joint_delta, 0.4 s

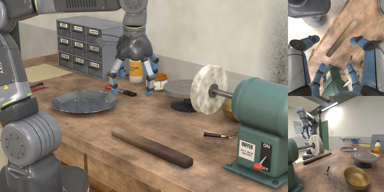R joints 31 -28 30 112 -152 -94 139, 284 130 247, -1 25 -97, 78 60 15, 109, tips 0 -66 147, 59 0 147, 0 59 147, -59 0 147. Camera 322 -1141 632, -1 95 -32, 100 1 0

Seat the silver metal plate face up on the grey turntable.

R419476546570594558508470t500514500i482500500m500482500r518500500
